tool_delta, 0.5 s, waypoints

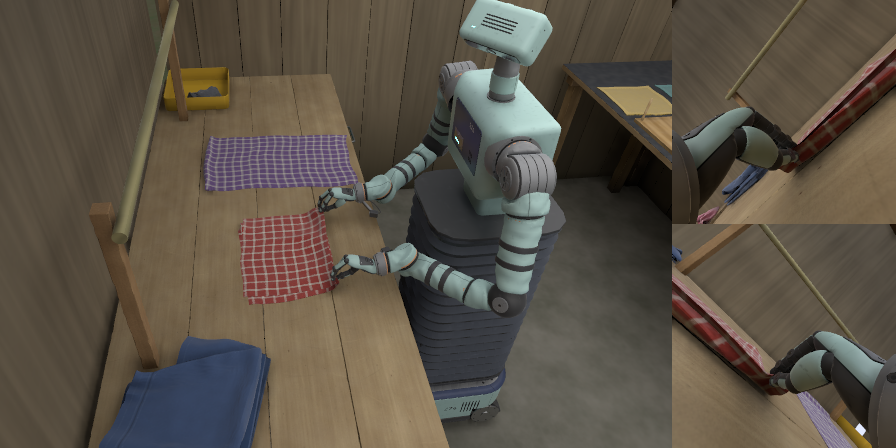R -8 1056 1286, -71 70 -11, -69 -72 -10, 0, tips 12 31 105, 18 39 104, 3 39 105. L 36 1060 1000, -70 70 -11, 69 71 11, 0, tips 13 -31 105, 18 -43 106, 4 -43 105. Base. Camera 1893, 2 66 75, 100 -4 0

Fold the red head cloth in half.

R500499500501500500532t501486499i499523500m500522500 L499500500498500500532t499514500i499482500m499482500
